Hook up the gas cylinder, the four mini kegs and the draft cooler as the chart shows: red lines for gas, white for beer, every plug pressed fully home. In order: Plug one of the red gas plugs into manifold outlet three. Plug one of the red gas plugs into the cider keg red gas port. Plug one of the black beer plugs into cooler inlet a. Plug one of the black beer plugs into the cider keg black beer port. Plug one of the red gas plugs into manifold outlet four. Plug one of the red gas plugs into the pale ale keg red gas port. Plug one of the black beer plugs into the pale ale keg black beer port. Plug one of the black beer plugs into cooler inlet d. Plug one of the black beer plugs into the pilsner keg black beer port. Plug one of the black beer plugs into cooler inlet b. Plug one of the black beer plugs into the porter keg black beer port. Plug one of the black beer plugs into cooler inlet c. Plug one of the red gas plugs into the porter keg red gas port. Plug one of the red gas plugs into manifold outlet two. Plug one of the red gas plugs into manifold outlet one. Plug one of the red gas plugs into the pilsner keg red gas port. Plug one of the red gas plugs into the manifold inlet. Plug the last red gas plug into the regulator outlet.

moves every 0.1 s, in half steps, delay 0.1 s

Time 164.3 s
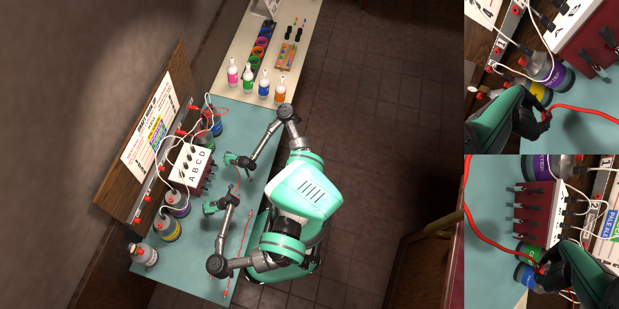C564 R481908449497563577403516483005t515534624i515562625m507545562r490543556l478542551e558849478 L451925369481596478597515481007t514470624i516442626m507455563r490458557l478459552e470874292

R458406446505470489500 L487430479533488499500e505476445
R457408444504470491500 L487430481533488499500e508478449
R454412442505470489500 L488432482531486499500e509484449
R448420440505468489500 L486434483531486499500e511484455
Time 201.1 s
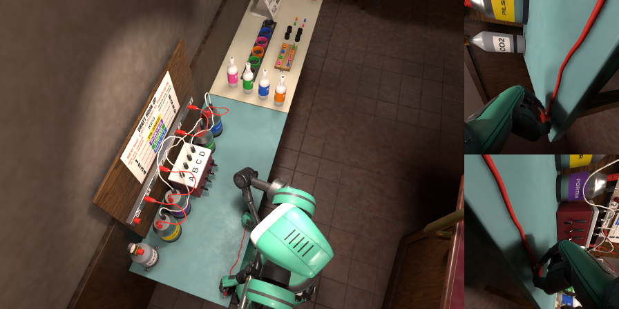C564 R509962377523570568405500533009t515529625i515564626m506543574r490540566l479539560e502875399 L474962269478571433595499467012t516473624i515435625m506456574r490460566l479461560e487898216

Rt500502499i500498499 Lt499496500i500505500
Rt501515495i502485495m500500499r500500499l500500499 Lt500496500
R500496500t503528488i505472487m500500497r500500497l500500497 L499496502500502500500t501487496i502513495m500500499r500500499l500500499
R495482496500496500500t504537482i507465481 L498486505500504500500t503474490i505526489m500500497r500500497l500500497
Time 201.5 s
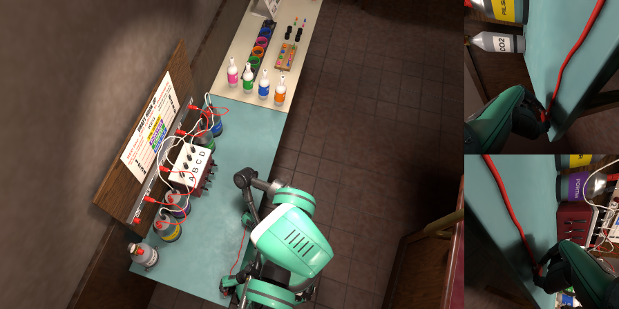C564 R509962377523570568405500533006t515531624i515561625m506544574r490540565l479539559e502875399 L474962269477571433595499467008t515470625i515438626m506456574r490460566l479461559e487898216

R485462489500492500500m500500497r500500497e487472501 L493472510500508500500t505464483i507535481l501500497
R471438482501486498500i507465481m500500497r500500497l501501498e478452499 L485456519500514500500i507533482m500500497r500500497
R456422476502482496500m500500497l501501498e475436498 L473446527500518500500t504464483i507535481m500500497r500500497l501499498
R442416472502478496500t505534484i507464481m500500497r500500497l501501498e476428496 L458444531500522500500m500500497l500500498
